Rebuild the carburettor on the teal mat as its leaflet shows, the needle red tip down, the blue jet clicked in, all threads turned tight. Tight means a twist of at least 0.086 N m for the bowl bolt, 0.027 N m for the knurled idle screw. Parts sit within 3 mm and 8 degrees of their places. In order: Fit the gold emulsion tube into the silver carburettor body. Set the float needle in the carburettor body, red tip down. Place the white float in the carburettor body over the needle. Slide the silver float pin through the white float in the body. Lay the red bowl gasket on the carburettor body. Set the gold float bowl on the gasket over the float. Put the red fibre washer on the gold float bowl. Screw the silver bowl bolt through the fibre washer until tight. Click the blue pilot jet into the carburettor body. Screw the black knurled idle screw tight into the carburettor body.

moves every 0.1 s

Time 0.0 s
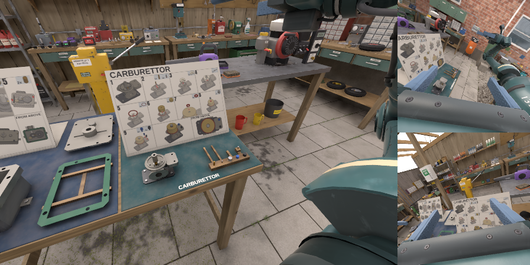C538 R516498335434512574575513565110e603543316 L424518294585516551553479418110e385576232

R500500500500500500460
R499505500500499499460
R499513501499497497460
R498524502498494493460e500522499
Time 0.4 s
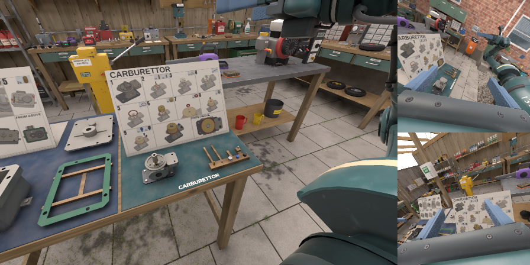C538 R516501335432515572574511567083e604544314 L424518294585516551553479418110e385576232

R497535502498491491460e487540507
R496543503497489490460
R497549504497487488460
R497551503497486487460
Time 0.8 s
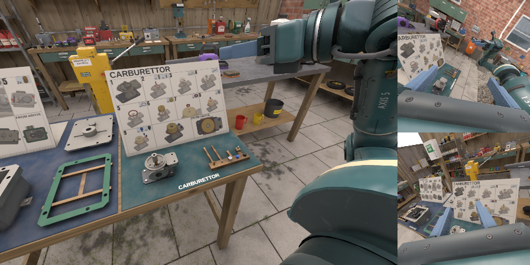C538 R515517336426526561564505576051e597563316 L424518294585516551553479418110e385576232

R497554503497485488466
R497554503497485488500
R497553503497485488500
R497553503498485488500
